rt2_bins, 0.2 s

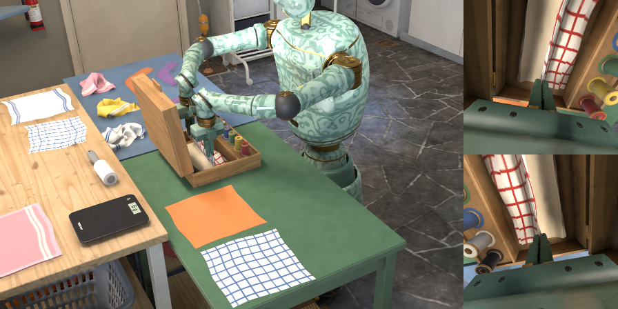R 580 -71 884, 2 1 -100, 100 -1 2, 2. L 584 106 882, -1 0 -100, -100 0 1, 2. Base. Camera 1287 1752 1966, -37 -77 -52, -89 46 -5

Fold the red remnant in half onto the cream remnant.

0 136 128 125 128 128 128 247 136 128 125 128 128 128 248 128 128 128
